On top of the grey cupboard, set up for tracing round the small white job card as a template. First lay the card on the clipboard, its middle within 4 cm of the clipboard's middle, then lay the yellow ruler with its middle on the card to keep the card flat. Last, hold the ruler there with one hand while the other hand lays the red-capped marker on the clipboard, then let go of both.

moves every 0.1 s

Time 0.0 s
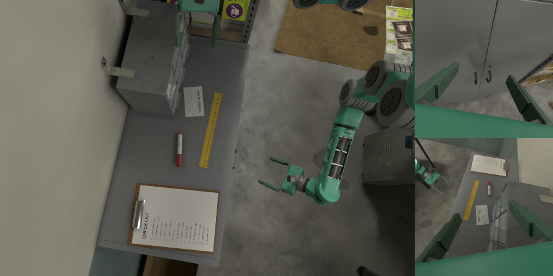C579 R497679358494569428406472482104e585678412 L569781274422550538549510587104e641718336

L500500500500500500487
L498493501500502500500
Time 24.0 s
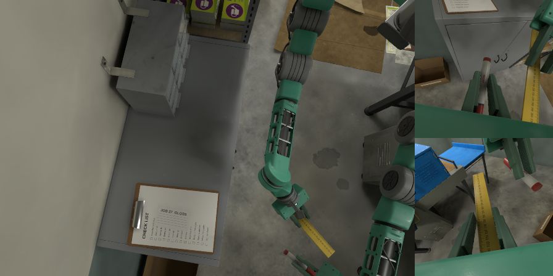C579 R593739223554556437424500435033e580706355 L580740195442568545562500579016e649688255

B509488539
B513483555
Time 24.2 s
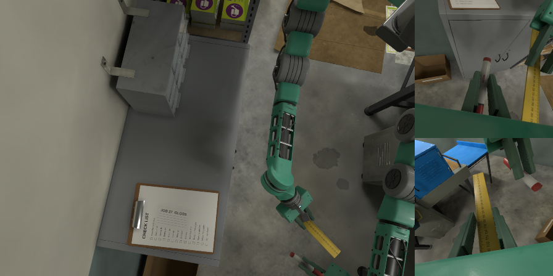C579 R597739222557556440428500431033e578706353 L585740194440568542558500582016e652688257

B515480566
B516479570
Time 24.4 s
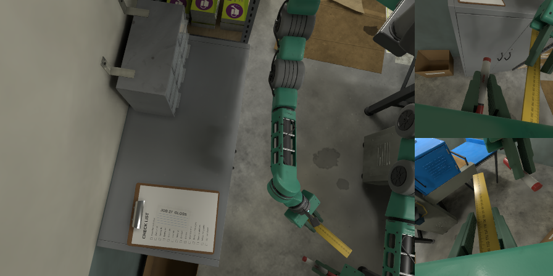C579 R607739220564556447436500423033e574706349 L599740190435568535547500588016e656688260

B517479570
B516480566
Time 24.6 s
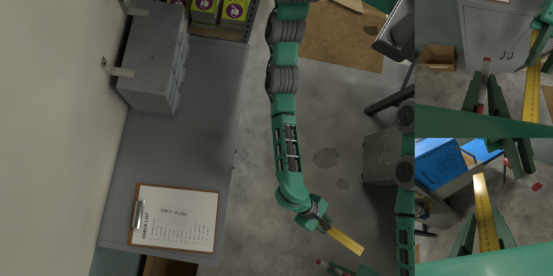C579 R614739219568556453443500418033e570706344 L608740189433568530540500592016e661688264

B513484556
B510488543
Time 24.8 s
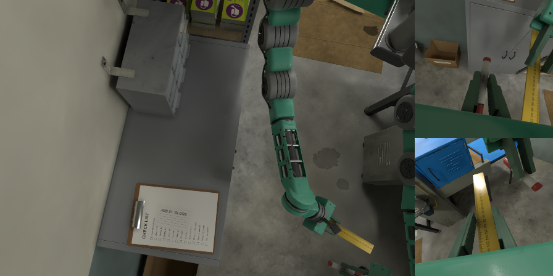C579 R623739219572556460451500413033e566706339 L620740189430568523531500595016e664688268

B506493526
hold
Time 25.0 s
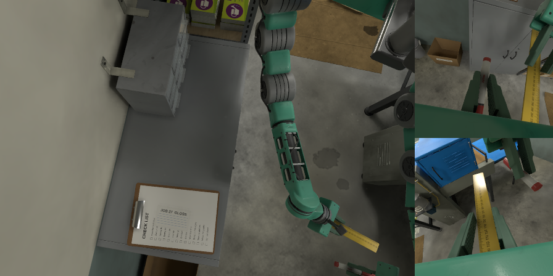C579 R626739219574556462454500411033e565706337 L624740188429568520528500596016e666688270

hold
hold
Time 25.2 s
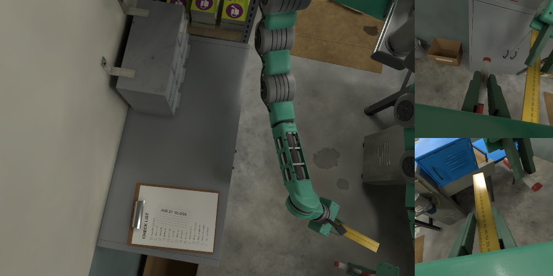C579 R626739219574556462454500411033e565706337 L624740188429568521528500596016e666688270

hold
hold
R488497500500502500500
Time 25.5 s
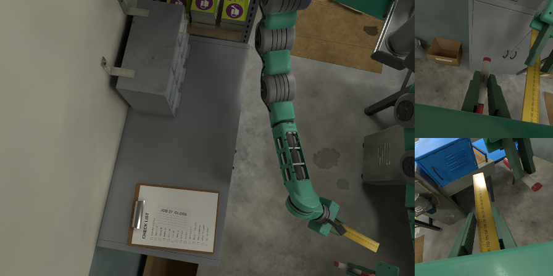C579 R626739219574556462454500411033e565706337 L624740188430568521528500596016e666688270

R474495501500503500500
R459493501500506500500
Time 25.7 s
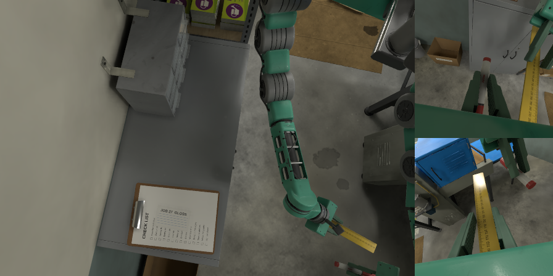C579 R623739219573556461452500412033e564707338 L624740188430568521528500596016e666688270

R451493501500507500500
R444493501500509500500
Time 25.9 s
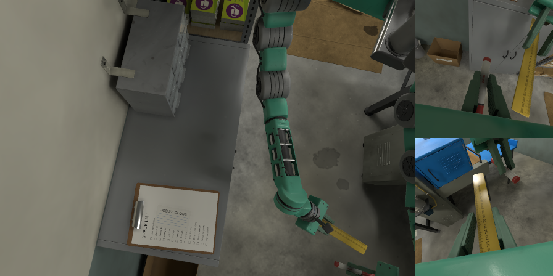C579 R612737219571556457448500415033e561708341 L624740188429568521528500596016e666688270

R440493501500510500500
R439494501500511500500
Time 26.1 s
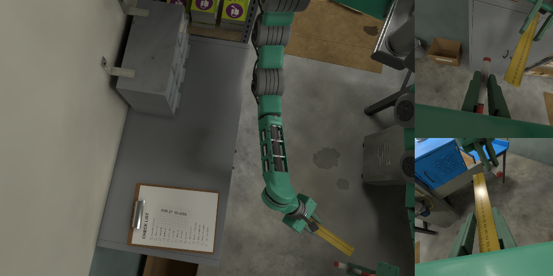C579 R601736219568556452442500418033e558709344 L624740188429568521528500596016e666688270

R438495501500512500500 L498499501
R439497501500513500500 L488494504501497503500
